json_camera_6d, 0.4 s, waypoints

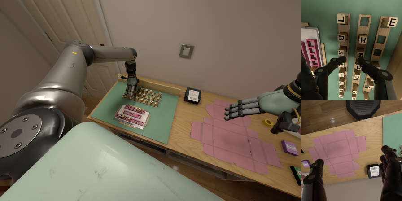R 367 75 368, 0 61 80, -88 -37 28, 126, tips 0 -75 145, 23 74 147, 0 74 147, -23 74 147. L -141 -83 851, -3 67 74, 34 -69 64, 24, tips 0 22 145, 23 -103 129, 0 -20 147, -23 -102 129. Base. Head 28 53. Camera 715, 0 -60 -80
{"right": {"position": [0.367, 0.075, 0.368], "rotation": [-0.469, 0.703, -0.535, -0.883, -0.373, 0.285], "gripper": 0.126, "thumb": [0.000, -0.075, 0.145], "index": [0.023, 0.074, 0.147], "middle": [0.000, 0.074, 0.147], "ring": [-0.023, 0.074, 0.147]}, "left": {"position": [-0.141, -0.083, 0.851], "rotation": [-0.941, -0.266, 0.209, 0.337, -0.691, 0.640], "gripper": 0.024, "thumb": [0.000, 0.022, 0.145], "index": [0.023, -0.103, 0.129], "middle": [0.000, -0.020, 0.147], "ring": [-0.023, -0.102, 0.129]}, "base": [0.000, 0.000, 0.000], "head": [0.488, 0.919]}

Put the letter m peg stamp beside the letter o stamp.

{"right": {"position": [0.367, 0.076, 0.368], "rotation": [-0.469, 0.703, -0.534, -0.883, -0.373, 0.284], "gripper": 0.126, "thumb": [0.000, -0.075, 0.145], "index": [0.023, 0.074, 0.147], "middle": [0.000, 0.074, 0.147], "ring": [-0.023, 0.074, 0.147]}, "left": {"position": [-0.135, -0.090, 0.875], "rotation": [-0.942, -0.267, 0.205, 0.335, -0.696, 0.635], "gripper": 0.023, "thumb": [0.000, 0.022, 0.145], "index": [0.023, -0.103, 0.129], "middle": [0.000, -0.020, 0.147], "ring": [-0.023, -0.103, 0.129]}, "base": [-0.001, 0.001, 0.000], "head": [0.480, 0.918]}
